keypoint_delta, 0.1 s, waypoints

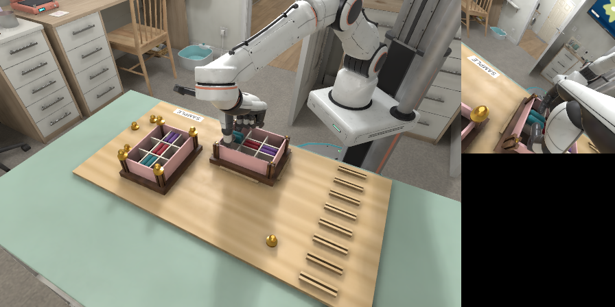R 22 556 640, 2 100 -1, 47 -1 88, 13, tips 25 42 154, 25 89 156, 9 64 89, -14 62 80, -31 59 75. Camera 632, 1 70 71, 100 -1 0

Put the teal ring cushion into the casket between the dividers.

R500502501505499509493500486t501507498i501493498m500500500r500500499l501500501
